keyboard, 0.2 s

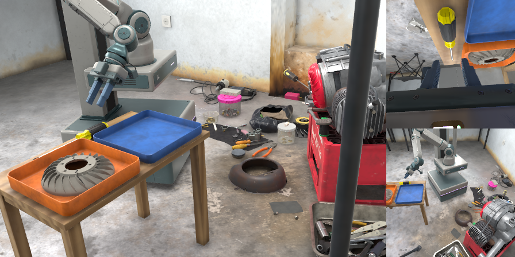R -322 424 1164, -42 70 -57, 80 -2 -60, 38. Base. Camera 952, -2 42 91, 100 6 0

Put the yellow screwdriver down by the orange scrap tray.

> d4 r26 w6
